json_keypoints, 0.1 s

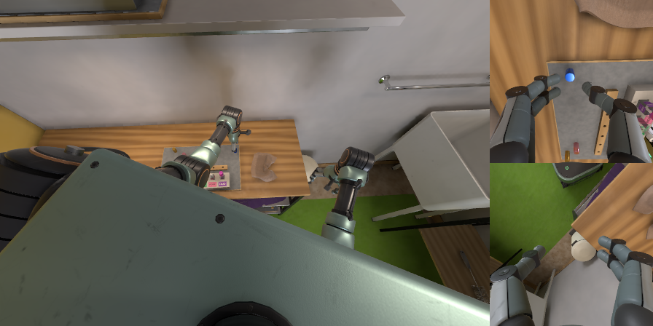R 453 -206 163, 0 0 -100, 32 95 0, 80, tips 0 -49 146, 12 48 146, -12 48 146. L 532 252 83, -1 0 -100, -94 -35 0, 32, tips 0 25 146, 12 -24 147, -12 -24 147. Base. Head 22 64. Camera 109 23 865, 40 16 -90, 37 -93 0
{"right": {"points": [453.4, -206.8, 282.7, 437.5, -253.8, 162.5, 469.3, -159.0, 162.9], "thumb": [0.0, -49.0, 145.6], "index": [11.5, 48.0, 146.4], "middle": [-11.5, 48.3, 146.4]}, "left": {"points": [532.1, 251.6, 203.1, 507.1, 242.9, 83.2, 556.0, 261.4, 83.0], "thumb": [0.0, 25.2, 145.6], "index": [11.5, -24.2, 146.6], "middle": [-11.5, -23.9, 146.7]}, "base": [0.0, 0.0, 0.000], "head": [0.382, 1.124]}

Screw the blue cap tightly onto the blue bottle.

{"right": {"points": [453.1, -206.9, 282.8, 437.1, -253.9, 162.7, 469.0, -158.8, 163.0], "thumb": [0.0, -48.8, 145.5], "index": [11.5, 48.1, 146.3], "middle": [-11.5, 48.5, 146.2]}, "left": {"points": [530.5, 252.8, 187.6, 506.9, 243.5, 67.5, 555.5, 261.9, 67.7], "thumb": [0.0, 25.2, 145.7], "index": [11.5, -24.4, 146.8], "middle": [-11.5, -24.6, 146.6]}, "base": [0.1, -0.1, -0.001], "head": [0.381, 1.124]}
